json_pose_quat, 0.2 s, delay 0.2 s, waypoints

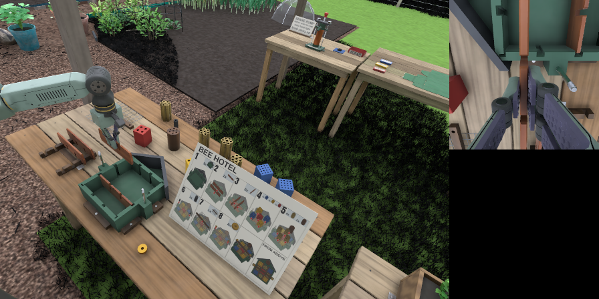R 640 -271 169, 1 1 -100, -67 74 0, 7. Base. Camera -100 -503 821, 71 -18 -68, -15 -98 10
{"arm": {"position": [0.640, -0.271, 0.169], "rotation": [0.005, -0.361, 0.933, 0.002], "gripper": 0.007}, "base": [0.000, 0.000, 0.000]}

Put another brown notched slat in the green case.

{"arm": {"position": [0.549, -0.322, 0.145], "rotation": [0.000, -0.360, 0.933, 0.000], "gripper": 0.000}}
